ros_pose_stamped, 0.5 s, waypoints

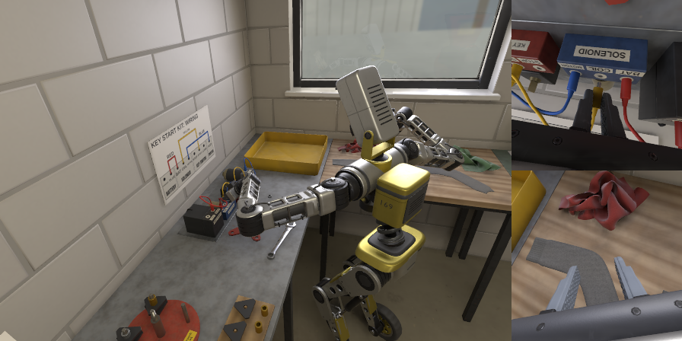R 298 -500 172, 55 -23 -80, -40 -92 0, 50. L 532 379 89, 73 25 -64, -32 95 0, 13. Base. Camera -449 895 839, 71 -51 -49, -61 -79 -8
right_pose: {position: {x: 0.2978, y: -0.5002, z: 0.1724}, orientation: {x: 0.930, y: -0.193, z: 0.306, w: 0.062}}
right_gripper: {position: 0.0496}
left_pose: {position: {x: 0.5324, y: 0.3787, z: 0.0888}, orientation: {x: -0.146, y: 0.893, z: 0.070, w: 0.419}}
left_gripper: {position: 0.0126}
base: {forward: 0.0000, left: 0.0000, turn_left: 0.000}

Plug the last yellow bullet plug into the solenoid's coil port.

right_pose: {position: {x: 0.2982, y: -0.5003, z: 0.1731}, orientation: {x: 0.928, y: -0.193, z: 0.311, w: 0.065}}
left_pose: {position: {x: 0.5335, y: 0.3780, z: 0.0700}, orientation: {x: -0.146, y: 0.893, z: 0.070, w: 0.419}}
left_gripper: {position: 0.0005}
base: {forward: -0.0001, left: -0.0001, turn_left: 0.000}
